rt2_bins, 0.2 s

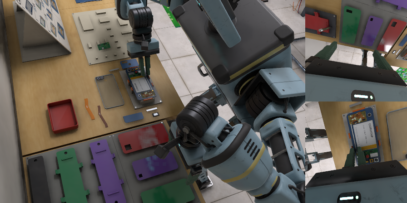R 328 -103 43, -1 42 -91, 100 0 -1, 10. L 391 327 152, 0 0 -100, 0 -100 0, 110. Base. Camera 654 612 867, -29 -55 -79, -93 35 9

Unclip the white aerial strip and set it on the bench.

0 128 128 128 128 128 128 239 128 128 128 128 128 128 0 128 128 128
